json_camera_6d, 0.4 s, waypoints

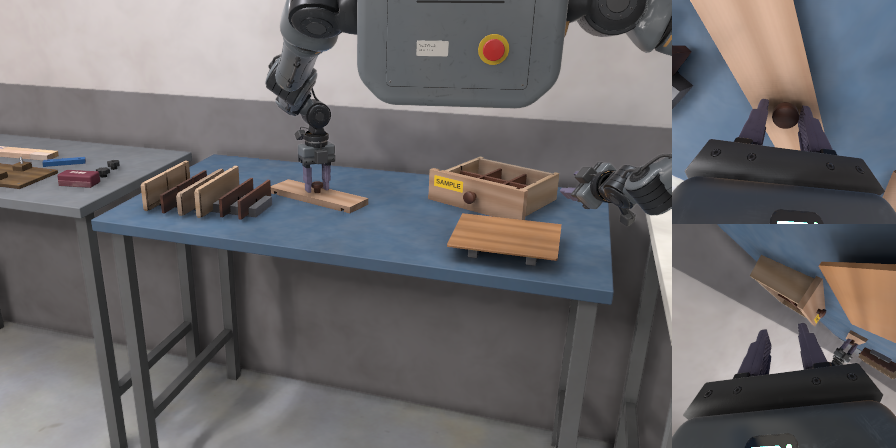R 548 -90 1578, -17 -7 98, -65 75 -5, 40. L -54 -107 1942, 1 93 37, 92 -15 35, 43. Base. Camera 654, -1 -93 -37
{"right": {"position": [0.548, -0.090, 1.578], "rotation": [0.738, 0.652, 0.175, -0.654, 0.754, -0.054], "gripper": 0.040}, "left": {"position": [-0.054, -0.107, 1.942], "rotation": [-0.382, -0.339, 0.860, 0.924, -0.145, 0.353], "gripper": 0.043}, "base": [0.000, 0.000, 0.000]}

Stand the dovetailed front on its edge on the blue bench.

{"right": {"position": [0.548, -0.089, 1.577], "rotation": [0.738, 0.652, 0.175, -0.654, 0.754, -0.054], "gripper": 0.040}, "left": {"position": [-0.052, -0.113, 1.944], "rotation": [-0.649, -0.276, 0.709, 0.761, -0.243, 0.602], "gripper": 0.043}, "base": [0.000, 0.000, 0.000]}
